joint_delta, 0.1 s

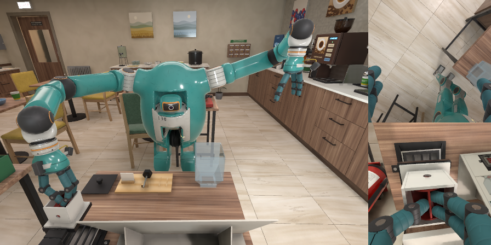R joints 91 57 -77 64 97 -74 -63, 629 -272 200, 18 11 -98, 0 99 11, 1, tips 0 -9 145, 12 8 146, -12 10 147. L joints 107 120 -74 108 -66 109 -39, 282 494 404, 0 0 -100, 58 -82 0, 126, tips 0 75 145, 12 -74 147, -12 -74 147. Torso joints 476. Base. Camera 999 91 601, -91 -3 -41, -2 100 -2

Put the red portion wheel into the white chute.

R509504504502502489502511t500493501i500507501m500503500 L500501501500500500500500 B500500500
